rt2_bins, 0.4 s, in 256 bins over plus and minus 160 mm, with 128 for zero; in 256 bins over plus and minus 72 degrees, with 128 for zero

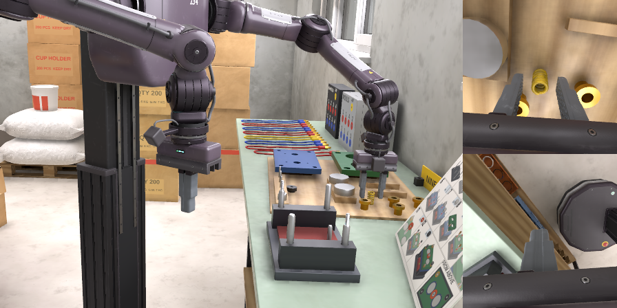R 369 -300 167, 0 0 -100, -100 0 0, 0. L 541 346 40, 0 -1 -100, 87 50 0, 40. Base. Camera 864 -997 491, -49 83 -26, 86 51 3

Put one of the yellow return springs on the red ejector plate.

0 128 128 128 128 128 128 254 128 128 128 128 128 128 232 128 128 128
